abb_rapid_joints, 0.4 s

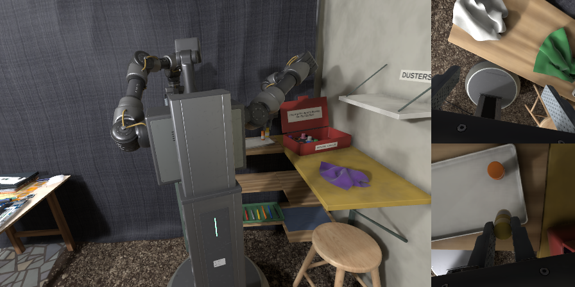R joints -24 124 11 116 -55 14 134, 436 -505 110, 14 0 -99, -3 -100 0, 21. L joints 134 -8 -123 64 -77 56 156, 554 24 294, 0 0 -100, 0 -100 0, 110. Torso joints 596. Base. Camera -802 112 548, 91 -20 -36, -25 -97 -8
T_ROB_R: MoveAbsJ [-24.2,123.6,10.6,115.5,-54.9,14.4,134.4], vmax, fine, tool0;
T_ROB_R: g_MoveTo 21.5;
T_ROB_L: MoveAbsJ [134.5,-8.3,-122.8,64.1,-77.1,56.1,155.5], vmax, fine, tool0;
T_ROB_L: g_MoveTo 110.0;
Set_torso [595.7];
Set_base [0.0,0.0,0.0];

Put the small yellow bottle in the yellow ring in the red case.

T_ROB_R: MoveAbsJ [-6.5,121.8,5.6,124.4,-63.3,19.0,136.1], vmax, fine, tool0;
T_ROB_R: g_MoveTo 13.3;
T_ROB_L: MoveAbsJ [134.6,-8.4,-122.7,64.2,-77.2,56.0,155.6], vmax, fine, tool0;
Set_base [0.0,0.2,0.0];
